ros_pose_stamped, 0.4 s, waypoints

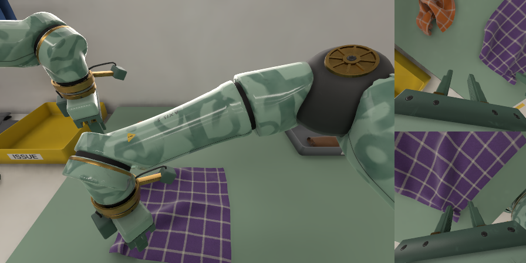R 373 124 910, 1 -1 -100, -71 -70 0, 36. L 562 236 1027, 18 1 -98, -89 -42 -17, 36. Base. Head 0 36. Camera 193 1 1298, 81 0 -59, 0 -100 0
right_pose: {position: {x: 0.3734, y: 0.1238, z: 0.9095}, orientation: {x: 0.922, y: -0.386, z: 0.008, w: 0.001}}
right_gripper: {position: 0.0357}
left_pose: {position: {x: 0.5620, y: 0.2360, z: 1.0270}, orientation: {x: -0.839, y: 0.536, z: -0.073, w: 0.052}}
left_gripper: {position: 0.0361}
base: {forward: 0.0000, left: 0.0000, turn_left: 0.000}
head: {pan: 0.001, tilt: 0.627}

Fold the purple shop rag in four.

right_pose: {position: {x: 0.3566, y: -0.0041, z: 0.9859}, orientation: {x: 0.982, y: -0.191, z: 0.009, w: 0.003}}
right_gripper: {position: 0.0349}
left_pose: {position: {x: 0.5619, y: 0.2356, z: 1.0271}, orientation: {x: -0.839, y: 0.536, z: -0.073, w: 0.053}}
base: {forward: 0.0002, left: 0.0000, turn_left: 0.000}
